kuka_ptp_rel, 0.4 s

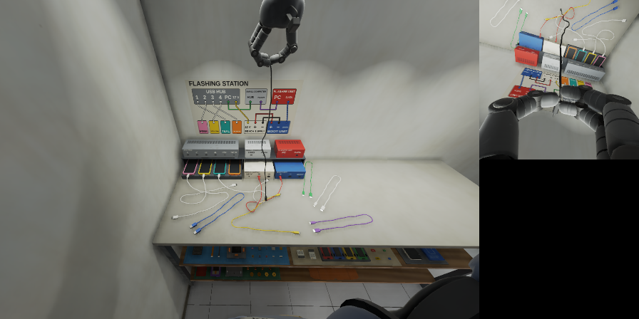R joints 151 38 -116 111 -76 24 67, 722 -205 663, 44 2 -90, -5 100 0, 1, tips 0 -12 158, 15 12 157, -15 11 160. Torso joints 754. Base. Camera 139 -19 759, 76 -11 -65, -15 -99 0

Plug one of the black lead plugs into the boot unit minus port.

PTP_REL {A1 -0.05, A2 -0.14, A3 0.12, A4 -0.07, A5 -0.03, A6 0.04, A7 0.10}
GRIP(0.0)
